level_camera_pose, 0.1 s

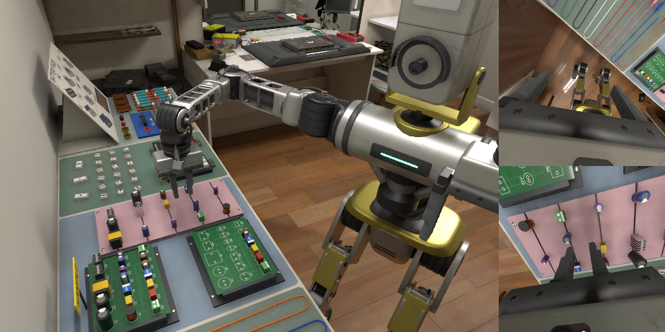R -171 577 717, 0 100 0, -91 0 -40, 26. L 265 313 274, 0 100 0, -75 0 66, 110. Base. Camera 639, 0 57 82, 100 0 0
R457644429500600500409500460026 L566578319500600500425500566110 B500500500

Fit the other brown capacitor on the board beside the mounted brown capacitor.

R447646436500600500409500460026
